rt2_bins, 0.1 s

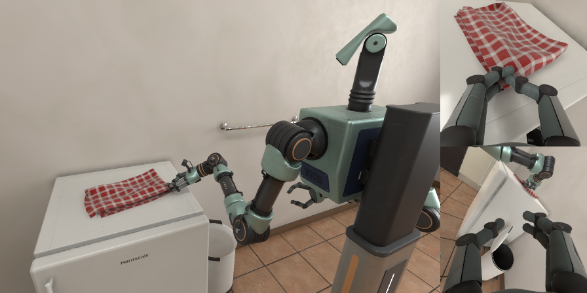R 277 -34 845, 32 94 -12, 70 -15 70, 30, tips 0 -24 145, 12 23 147, -12 23 146. L 520 456 882, 42 75 -50, 90 -42 14, 0, tips 0 -4 136, 12 -7 144, -12 -10 146. Camera -395 687 1419, 83 -43 -35, -44 -90 4

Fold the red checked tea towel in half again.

0 128 128 128 128 128 128 193 128 128 128 128 128 128 128 128 128 128 128 127 130 128 128 255 128 128 128 128 128 128 128 128 128
